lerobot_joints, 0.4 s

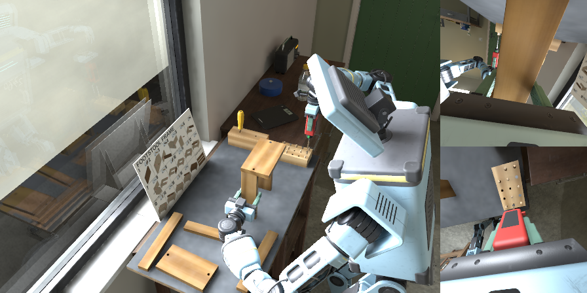R joints 99 80 -69 130 96 -100 50, 341 -361 1061, 1 0 -100, 1 -100 0, 42. L joints 51 39 -52 94 141 -49 88, 454 51 970, 1 -100 1, 100 1 0, 64. Torso joints 472. Base. Camera 37 1062 2078, 37 -69 -62, -89 -45 -4
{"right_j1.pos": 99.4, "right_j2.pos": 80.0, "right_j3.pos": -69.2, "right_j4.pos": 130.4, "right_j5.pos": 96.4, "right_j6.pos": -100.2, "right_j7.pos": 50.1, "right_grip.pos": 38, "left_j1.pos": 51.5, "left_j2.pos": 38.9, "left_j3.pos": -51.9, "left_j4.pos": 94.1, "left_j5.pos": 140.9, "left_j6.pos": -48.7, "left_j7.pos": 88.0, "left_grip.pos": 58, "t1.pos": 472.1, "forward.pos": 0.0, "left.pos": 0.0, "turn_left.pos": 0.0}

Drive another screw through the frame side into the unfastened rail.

{"right_j1.pos": 110.0, "right_j2.pos": 76.2, "right_j3.pos": -66.3, "right_j4.pos": 126.1, "right_j5.pos": 105.7, "right_j6.pos": -110.1, "right_j7.pos": 52.1, "right_grip.pos": 29, "left_j1.pos": 51.4, "left_j2.pos": 38.8, "left_j3.pos": -51.9, "left_j4.pos": 94.0, "left_j5.pos": 140.9, "left_j6.pos": -48.7, "left_j7.pos": 87.9, "left_grip.pos": 49, "t1.pos": 472.1, "forward.pos": 0.0, "left.pos": 0.1, "turn_left.pos": 0.0}
